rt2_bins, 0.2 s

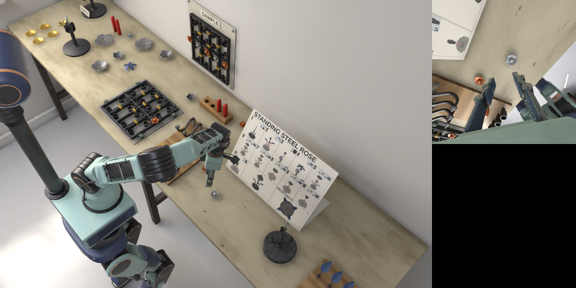R 403 -164 91, -9 10 -99, -70 -71 -1, 48. Base. Camera -169 -832 1468, 41 45 -80, 73 -68 0

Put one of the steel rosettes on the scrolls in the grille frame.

0 125 103 113 130 129 126 166 128 128 128
